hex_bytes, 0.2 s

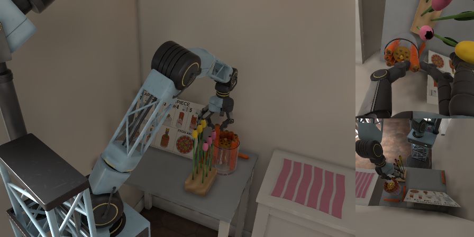R 206 796 1271, -3 99 11, -99 -4 13, 19, tips 0 -22 176, 30 95 176, 0 21 178, -30 94 176. Base. Camera 1806, 1 51 86, 100 -2 0

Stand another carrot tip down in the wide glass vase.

8277EE9CA800800800F87800800800800800800800800800800800800800800800
